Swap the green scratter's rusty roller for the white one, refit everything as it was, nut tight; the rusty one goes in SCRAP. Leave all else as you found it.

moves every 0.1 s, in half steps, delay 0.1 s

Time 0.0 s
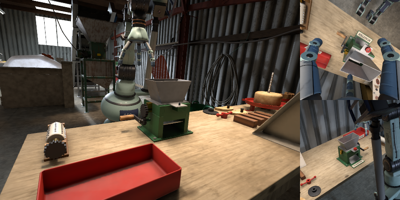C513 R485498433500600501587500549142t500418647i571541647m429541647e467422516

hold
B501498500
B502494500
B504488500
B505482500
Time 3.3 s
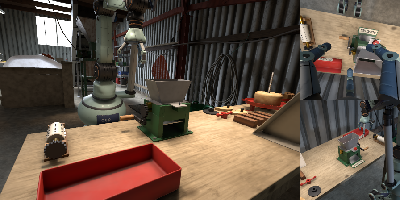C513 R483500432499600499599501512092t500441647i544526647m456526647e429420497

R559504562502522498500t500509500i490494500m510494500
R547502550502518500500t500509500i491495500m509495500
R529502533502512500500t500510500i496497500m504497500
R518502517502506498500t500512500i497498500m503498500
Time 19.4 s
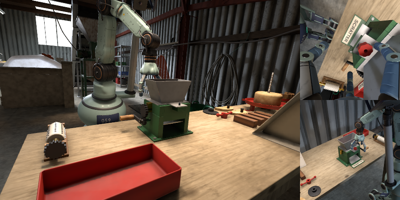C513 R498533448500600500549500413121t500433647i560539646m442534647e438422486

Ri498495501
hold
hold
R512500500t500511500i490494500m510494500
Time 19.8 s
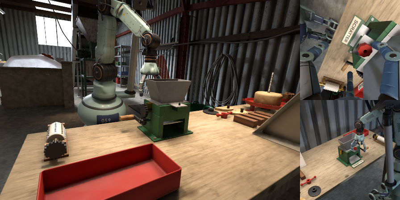C513 R498533448500600500549500413119t500433647i559534647m442534647e438422486

R524502499
R533502500i490494500m510494500
R537502501t500505500i490494500m510494500
R533500502t500504500i490494500m510494500
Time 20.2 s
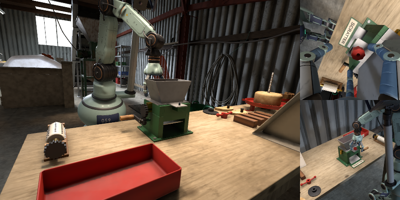C513 R504534448500600500549500413096t500444647i548528647m452528647e441423484

R525500501t500505500i490494500m510494500
R514500499t500507500i490494500m510494500
R504500499t500508500i490494500m510494500
Rt500511500i489494500m511494500
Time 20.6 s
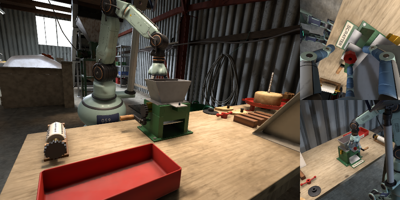C513 R508534448500600500549500413073t500450647i536521647m464521647e445424483

Rt500512500i489494500m511494500
Rt500512500i489494500m511494500
Rt500513500i489494500m511493500
Rt500513500i489494500m510494500
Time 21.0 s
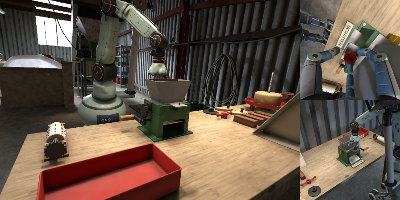C513 R508534448500600500549500413044t500465647i524514647m477514647e445424483

Rt500513500i495497500m505497500
Rt500510499i498499499m502499499
Rt500502498i493496496m507496496
Rt500505496i485491492m514492492
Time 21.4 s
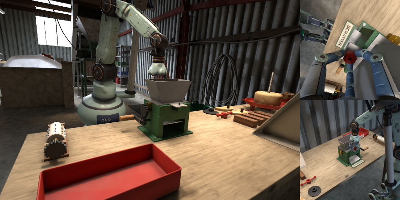C513 R508534448500600500549500413028t500478647i519512647m482511647e445424483

Rt500511494i478487488m521488488
Rt500512494
hold
R498492502i479489489
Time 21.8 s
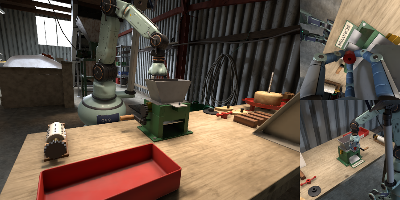C513 R508534448500600500549500413025t500478645i518510646m483509646e445424483

R498478502
R496470503i479489488
R495470505
R482476510t500509496i483491491m516492492
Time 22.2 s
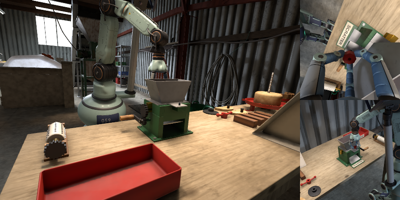C513 R508529448500600500549500413025t500477645i517510646m484509646e443423484

R460480514t500508497i487493494m512494494
R430490508m512493494
R403506493i488492494
R389522475t500510496i487491493m513492493
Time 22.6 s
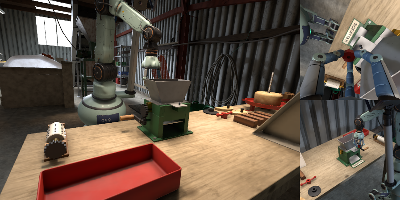C513 R497526450500600500549500413026t500475646i517510646m484509646e434421489

R387534465t500512495i485490492m515491492
R389542457t500514494i483489490m516490491
R391548452498500502500i482489490m517489490
R396554447
